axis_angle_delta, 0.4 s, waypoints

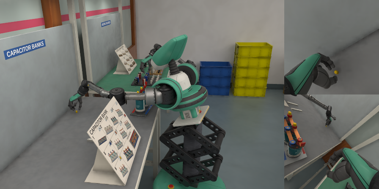R 455 -277 214, 1 1 -100, 76 65 1, 21, tips 15 29 124, 24 65 125, 7 64 125, -10 40 66, -22 39 59. L 787 239 36, 0 -1 -100, -92 -38 0, 26, tips 15 -27 124, 24 -67 125, 6 -67 125, -10 -40 66, -21 -39 60. Base. Camera -407 1566 784, 41 -84 -36, -90 -43 -3

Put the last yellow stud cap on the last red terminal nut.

right gripper: 2.1; thumb: 0.0 0.0 0.0; index: 0.0 0.0 0.0; ring: 0.0 0.0 0.0; little: 0.0 0.0 0.0
left position: 0.0 -0.1 -1.9; rotation: -0.22 -0.27 -0.94 1.1; gripper: 2.6; thumb: 0.0 0.0 0.0; index: 0.0 0.0 0.0; middle: 0.0 0.0 0.0; ring: 0.0 0.0 0.0; little: 0.0 0.0 0.0
base: 0.0 0.0 0.0
